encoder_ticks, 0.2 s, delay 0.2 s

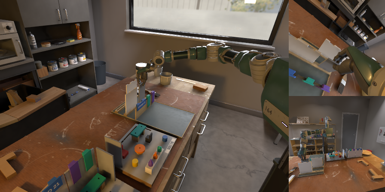R joints 63 81 -74 72 72 -45 29, 533 -614 156, 1 0 -100, 87 -50 0, 1, tips 15 40 124, 25 56 126, 6 56 125, -9 38 59, -21 41 53. Torso joints 799. Base. Camera 536 458 656, -2 -87 -49, -100 0 2
2769,2975,1209,2872,2869,1538,2375,1,15,40,124,25,56,126,6,56,125,-9,38,59,-21,41,53,799,0,0,2048

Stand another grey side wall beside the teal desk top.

2794,2987,1232,2891,2869,1491,2365,0,17,55,119,22,49,123,6,50,122,-9,38,59,-21,41,53,799,0,0,2048
